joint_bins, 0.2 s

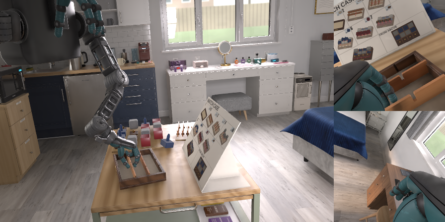R joints 77 67 -49 89 -108 83 -163, 598 -448 606, 0 0 -100, 100 0 0, 96, tips 15 -12 123, 21 106 124, 4 106 125, -13 107 122. L joints 28 3 -87 70 -12 -88 125, 406 -28 47, 16 -2 -99, -77 -63 -11, 13, tips 15 -33 124, 24 -61 125, 7 -60 125, -10 -41 66. Torso joints 568. Base. Camera 1032 -936 590, -42 87 -28, 91 41 -7

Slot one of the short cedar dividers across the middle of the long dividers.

128 128 128 128 128 128 128 255 128 128 128 128 128 128 128 128 128 128 128 128 133 140 129 157 133 113 121 33 128 128 128 128 128 128 128 128 128 128 128 128 128 128 128 128
